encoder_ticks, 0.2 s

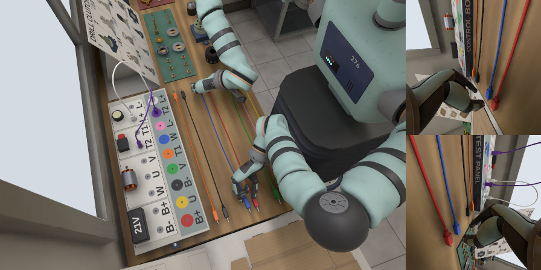R joints 97 47 -103 126 100 -143 143, 452 -207 40, 1 -71 -71, 100 2 -1, 11, tips 13 23 105, 13 56 105, 5 37 63. L joints 101 45 -108 127 101 -140 147, 442 205 40, 0 71 -71, -100 0 0, 11, tips 13 -23 105, 13 -56 105, 5 -37 62. Torso joints 180. Base. Camera 589 328 746, -11 -44 -89, -95 30 -3
3155,2584,873,3482,3183,426,3676,11,13,23,105,13,56,105,5,37,63,3200,2563,823,3496,3202,453,3719,11,13,-23,105,13,-56,105,5,-37,62,180,0,0,2048

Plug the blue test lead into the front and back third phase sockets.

3146,2579,869,3476,3171,429,3678,11,13,23,105,13,56,105,5,36,62,3186,2559,824,3484,3186,458,3711,11,12,-23,105,12,-56,105,5,-37,61,180,0,0,2048
